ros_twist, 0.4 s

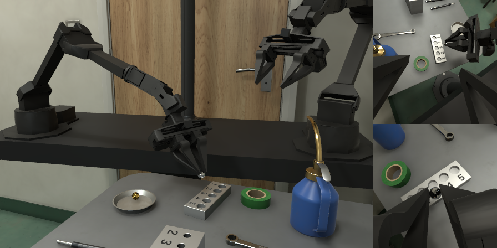R 364 134 71, 44 51 -74, 75 -66 -1, 14. L 295 275 250, 45 -44 -78, -69 -73 2, 66. Camera 979 226 333, -95 -19 -25, -19 98 0

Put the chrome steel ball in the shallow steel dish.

right_twist: {linear: {x: 0.083, y: -0.210, z: 0.002}, angular: {x: -0.08, y: 0.06, z: -0.32}}
right_gripper: {position: 0.004}
left_twist: {linear: {x: 0.000, y: 0.000, z: 0.000}, angular: {x: 0.00, y: 0.00, z: 0.00}}
left_gripper: {position: 0.066}
